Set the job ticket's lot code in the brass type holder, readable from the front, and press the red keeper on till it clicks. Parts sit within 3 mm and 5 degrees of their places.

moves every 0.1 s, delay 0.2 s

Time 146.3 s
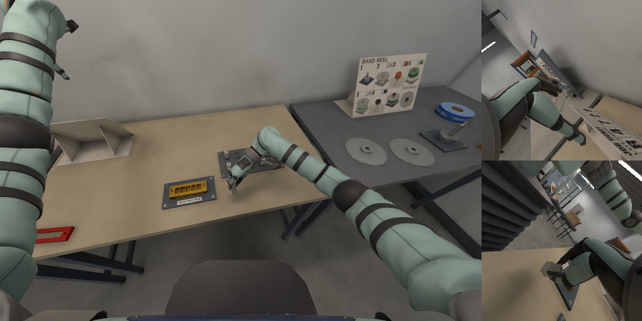C551 R494628325468593484430465437006t513525604i513551605m506537553e572596296 L356553379471594519595531494081t513510603i518411604m503411605e402551302 E500547

R501499497513489505500
R501499497513489505500
R501499497514489504500
R501500498514489504500
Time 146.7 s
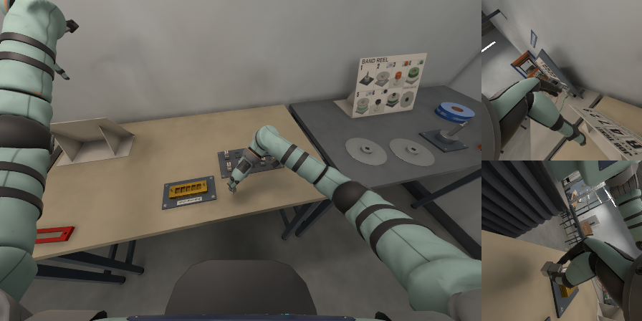C551 R494628325463593498445476420006t513525604i513551605m506537553e572597296 L356553379471594519595531494081t513510603i518411604m503411605e402551302 E500547

R501501498513489504500
R502504497512490504500
R501507497510492503500
R501510498506496502500
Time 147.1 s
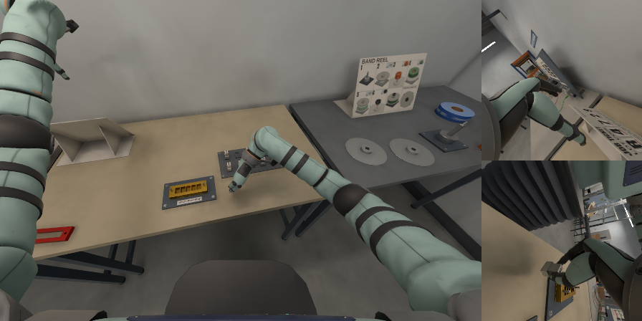C551 R493629325457589511461492408006t513525604i513551605m506537553e572598295 L356553379471594519595531494081t513510603i518411604m503411605e402551302 E500547

R501511499502498501500
R501509499
R501506499
R501502499
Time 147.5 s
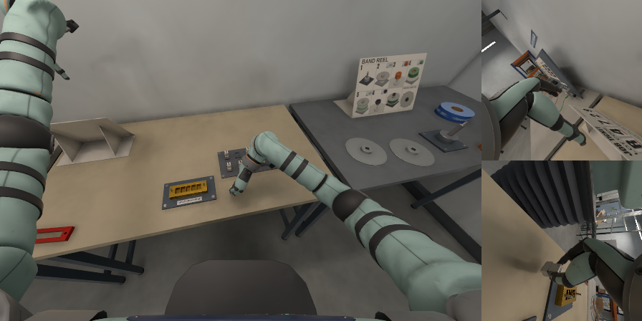C551 R493633325452587515468500405006t513525604i513551605m506537553e572601292 L356553379471594519595531494081t513510603i518411604m503411605e402551302 E500547

R501499499501500500500
hold
Rt502510497
hold
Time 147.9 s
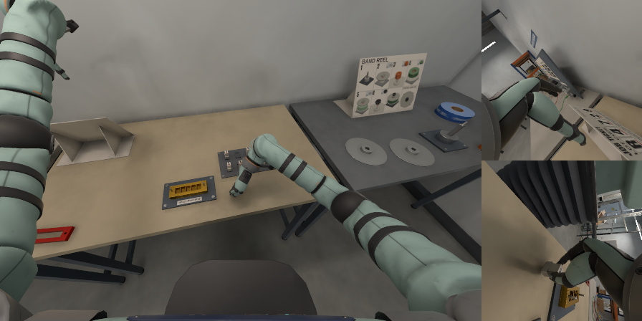C551 R493635325452587516469500405006t513525604i513551605m506537553e572602292 L356553379471594519595531494081t513510603i518411604m503411605e402551302 E500547

R501500499
R501501499
R501501499
R501501499
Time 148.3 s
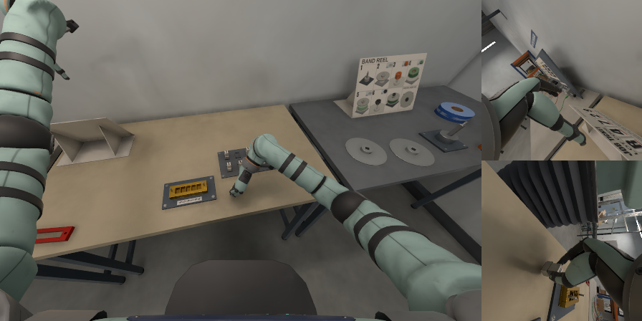C551 R493636325453587516469500405006t514525604i513551605m506537553e571602292 L356553379471594519595531494081t513510603i518411604m503411605e402551302 E500547

R501502498
R501502498
R501501499
R501501499
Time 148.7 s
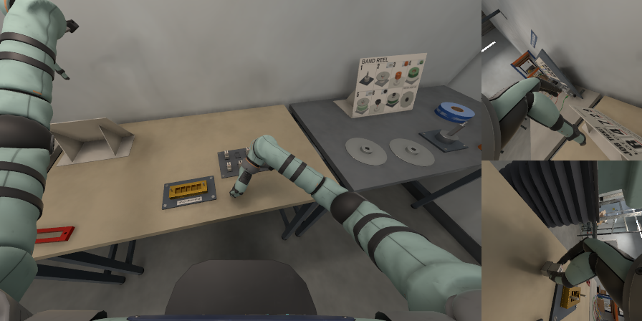C551 R493637325452587516469500405006t514525604i513551605m506537553e571603291 L356553379471594519595531494081t513510603i518411604m503411605e402551302 E500547

R501501499
hold
R501499499
hold
R501499500
hold
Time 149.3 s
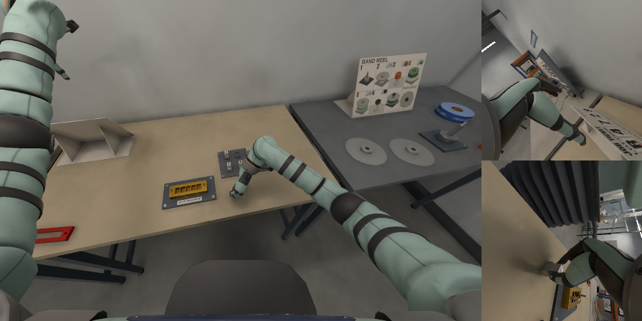C551 R493637325452587516469500405006t513526604i513551605m506537553e571603291 L356553379471594519595531494081t513510603i518411604m503411605e402551302 E500547

R501499499
hold
Rt501506499i501494499
R501500499t500501500i500499500
Rt500499500i500501500
Rt500499500i500501500
Rt500498500i500502500
R501498499t500498500i500502500
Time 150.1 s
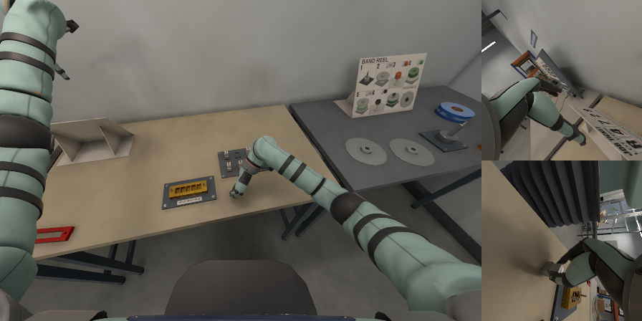C551 R493638325453587516469500405008t513524604i513552605m506537553e571603291 L356553379471594519595531494081t513510603i518411604m503411605e402551302 E500547

R501494499t500492500i500508500m500500502
R501485499t500490500i500511500m500499504
R501478499498502499500m500499507
R501477499495507497500m500499506
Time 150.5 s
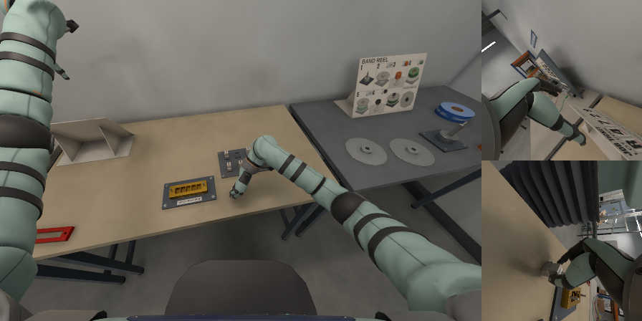C551 R493636325453587516469500405016t513519604i513558605m506537554e571602291 L356553379471594519595531494081t513510603i518411604m503411605e402551302 E500547

R500481499492511494500i500502500m499500505
R500488499490512493500
R500493500490513493500
R501497500490514492500
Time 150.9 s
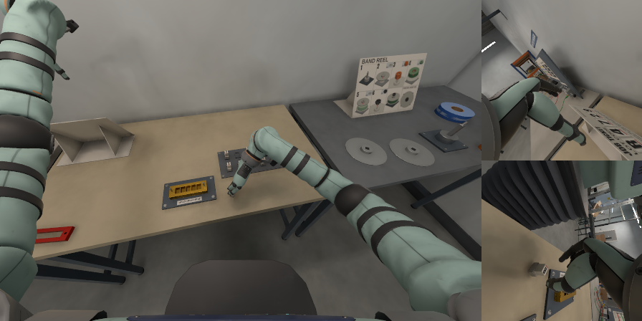C551 R494628325460591513457495410025t513513604i513565605m505536561e573598295 L356553379471594519595531494081t513510603i518411604m503411605e402551302 E500547

R501498499489514492500
R501498499489514493500
R501498500490513493500
R501498500490513492500
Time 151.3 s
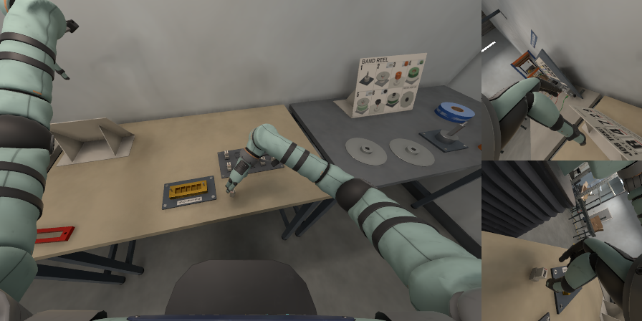C551 R494627325474596505438487423025t513513604i513565605m505536562e573595297 L356553379471594519595531494081t513510603i518411604m503411605e402551302 E500547

R501498500490514492500
R501499500490514493500
R501499500490513493500
R501498500490513493500
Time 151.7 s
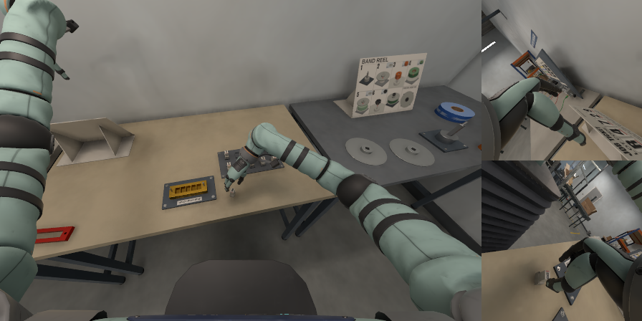C551 R494627325485599493422484440025t513513604i513565605m505536562e574592298 L356553379471594519595531494081t513510603i518411604m503411605e402551302 E500547

R501498500490514493500
R501499499490514492500
R501499499490513492500
R501499500490513493500
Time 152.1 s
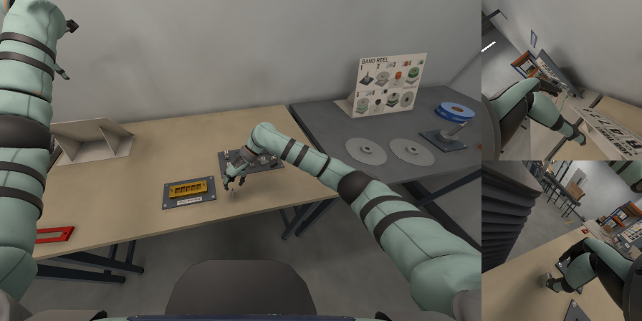C551 R494627325494598480409486460025t513513604i513565605m505536562e574590300 L356553379471594519595531494081t513510603i518411604m503411605e402551302 E500547

R502499501490514493500
R502499500490514492500
R502499500490513492500
R501499500490514493500
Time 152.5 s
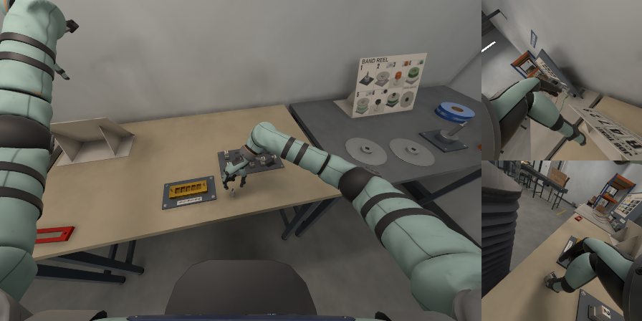C551 R495627325499594465402493482025t513513604i513565605m505536562e574588301 L356553379471594519595531494081t513510603i518411604m503411605e402551302 E500547

R501499500490514494500
R502499500490515494500
R503499499491516494500
R503499499493516495500
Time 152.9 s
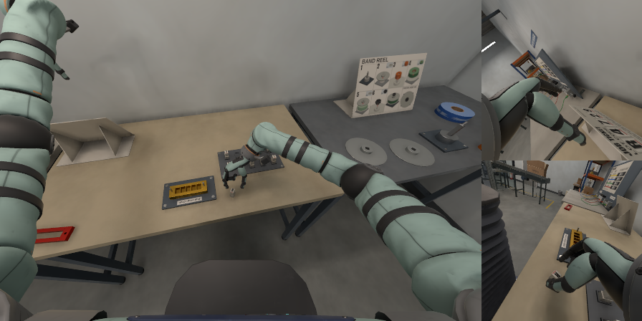C551 R495627325500587450400502504025t513513604i513565605m505536562e575586302 L356553379471594519595531494081t513510603i518411604m503411605e402551302 E500547

R503499499493516497500
R503499499494517498500
R503499499495518498500
R504499499496518499500
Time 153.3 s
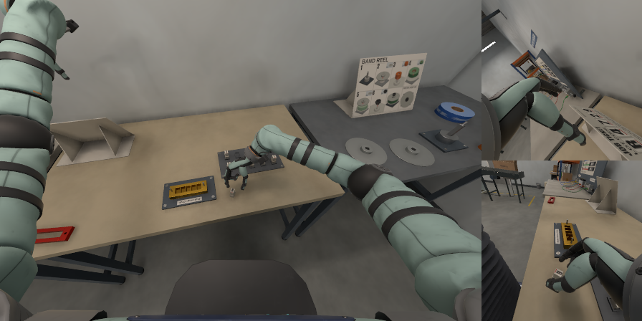C551 R496627325492580441405511528025t513513604i513565605m505536562e579586301 L356553379471594519595531494081t513510603i518411604m503411605e402551302 E500547

R504499498497518500500
R504498498499519501500
R503498498500519501500
R503499498501518502500
